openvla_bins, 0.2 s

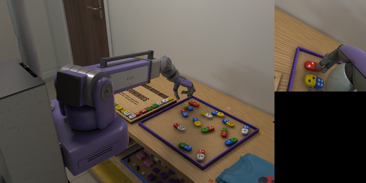R 235 24 1576, 6 87 48, 97 -16 18, 43, tips 15 19 122, 23 77 123, 7 76 123, -9 32 79, -18 32 70. Base. Camera 883, -6 -87 -49

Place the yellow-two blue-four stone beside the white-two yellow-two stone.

137 138 127 126 97 112 117 128 128 128 128 128 128 128 128 128 128 128 128 128 128 128 128 128 128
